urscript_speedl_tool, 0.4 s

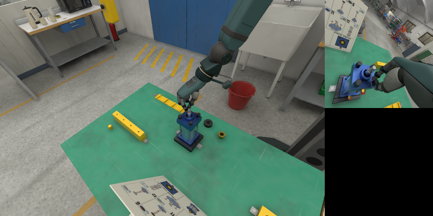R 55 463 432, 0 100 0, -99 0 -16, 0, tips 6 39 124, 25 53 126, 6 45 69. Base. Camera 645, -8 72 69, 99 11 0

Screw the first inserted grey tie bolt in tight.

speedl(in_tool([-0.001, 0.000, 0.000, 0.00, 0.00, 0.00]), a=5)
rq_move(255)
set_thumb([0.005, 0.003, -0.006])
set_index([-0.003, 0.002, -0.001])
set_middle([0.000, 0.000, 0.000])
set_base([0.000, 0.000, 0.000])
